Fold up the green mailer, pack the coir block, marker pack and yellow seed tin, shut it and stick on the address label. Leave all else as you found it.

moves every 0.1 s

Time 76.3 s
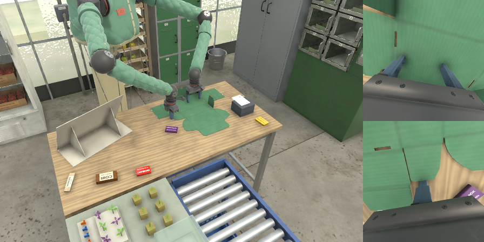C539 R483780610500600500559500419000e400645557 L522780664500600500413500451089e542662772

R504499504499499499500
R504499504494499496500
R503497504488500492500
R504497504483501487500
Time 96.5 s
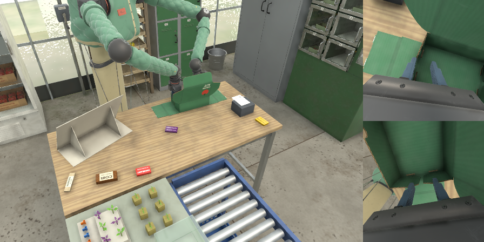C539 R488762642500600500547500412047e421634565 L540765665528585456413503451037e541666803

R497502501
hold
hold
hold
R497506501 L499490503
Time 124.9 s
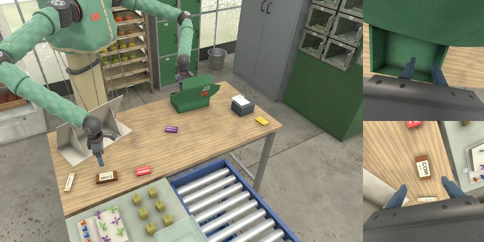C539 R400744480500600501526501403089e295630523 L505747643506599487408500460040e504664774

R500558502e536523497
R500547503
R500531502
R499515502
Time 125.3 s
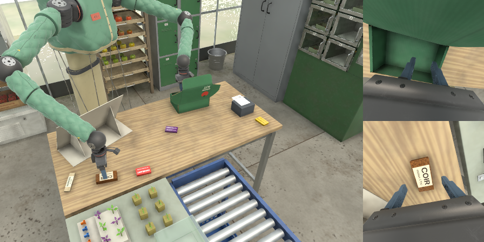C539 R400765480500600501526501403089e303637523 L505747643506599487408500460040e504664774

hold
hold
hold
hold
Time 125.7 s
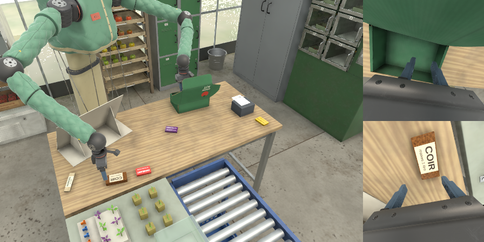C539 R400766480500600500526500403089e304638523 L505746643506599487408500460040e504664774

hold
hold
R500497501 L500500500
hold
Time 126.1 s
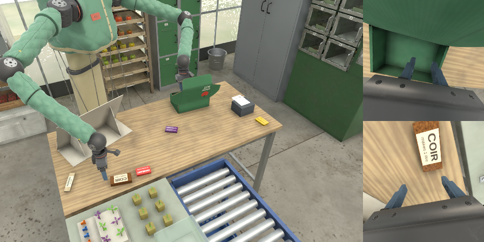C539 R400766480500600500526500403089e304638523 L506747642506599487408500460040e504664774

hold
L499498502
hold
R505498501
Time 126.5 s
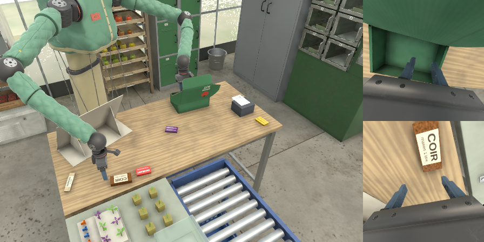C539 R400766480500600500526500403089e304638523 L505747642506599487408500460040e504664774

R515500499
R529503497
R541505495500501500500e552517500
R541510496
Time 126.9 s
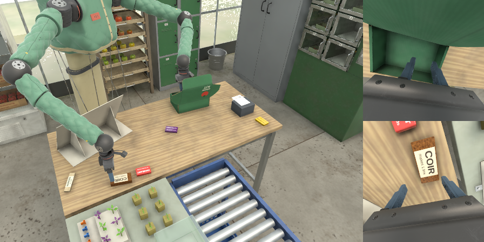C539 R411768479500600501525501403089e315642523 L505747643506599487408500460040e504664774

R530517497
R513522499
R504521500
R499515501
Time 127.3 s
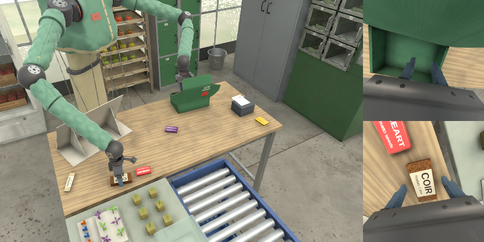C539 R420777477500600501525501403089e325648524 L506747642506599487408500460040e504664774

hold
hold
R500498502
R500498502500500500462
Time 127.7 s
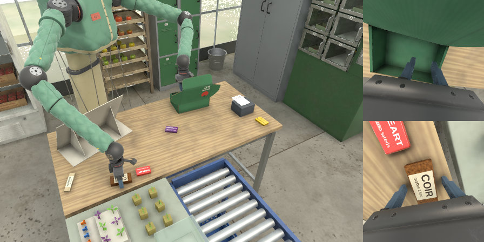C539 R419779478500600501525501403089e326649525 L505747643506599487408500460040e504664774

hold
hold
R499498501
hold
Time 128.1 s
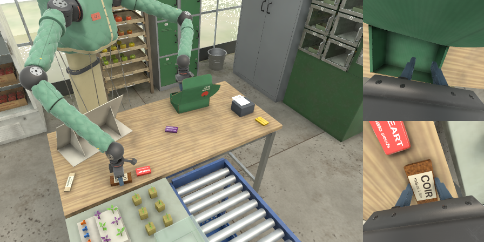C539 R420779478500600501525501403054e326649525 L506747642506599487408500460040e504664774

hold
hold
R500498501499500500494
hold
hold
R499498502500500500500
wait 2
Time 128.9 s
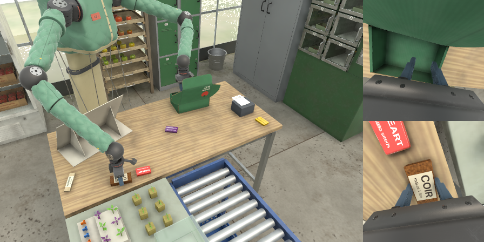C539 R420779478500600501525501403054e326649525 L505747642506599487408500460040e504664774

hold
R500485501 L502498512
R500469501e500489498 L506497525
R499451501e495480495 L510495540
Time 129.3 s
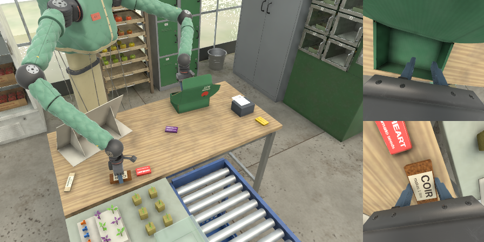C539 R420772477500600500525500403054e324646524 L507747649506599487408500460040e504663778

R499438502e490476495 L512494551
R499432503e487478496 L514494557
R500433506500501500500e488478497 L515494558
R503441518500503500500 L515495558
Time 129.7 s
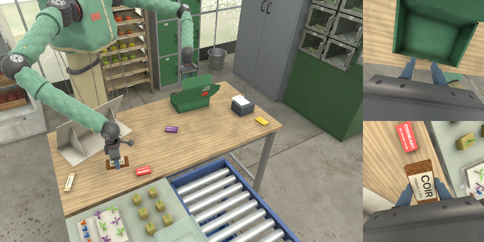C539 R420745479501600500524499403054e314634522 L513744672506599487408500460040e501658799

R507451534501506500500 L515495558
R510470550501509501500 L515496556
R512486560500510501500e507496499 L514496553
R512497564500511500500 L511497542
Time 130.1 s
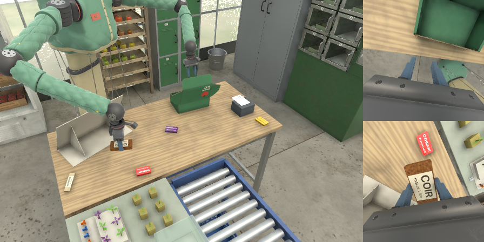C539 R424735500500600500511500401054e309629522 L519743694506599487408500460040e495653819

R513498566501511500500 L508497531
R512499565501511500500 L503497515
R513500565500511500500e520503499 L500499505
R512499564500511500500
